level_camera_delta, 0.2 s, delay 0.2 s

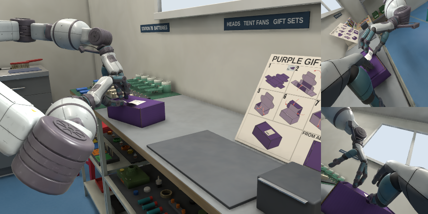R -168 254 1146, 57 48 67, 31 -88 36, 33, tips 21 31 153, 30 85 155, 6 85 154. L -221 265 1284, -2 99 13, -62 -12 77, 119, tips 21 14 152, 30 -129 154, 6 -130 154. Base. Camera 368, -1 26 97, 100 6 0

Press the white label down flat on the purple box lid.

R509504500488497511482t500508500i500489500m500489500 L499504501501500502500t500499500i500499499m500503501 B500500500
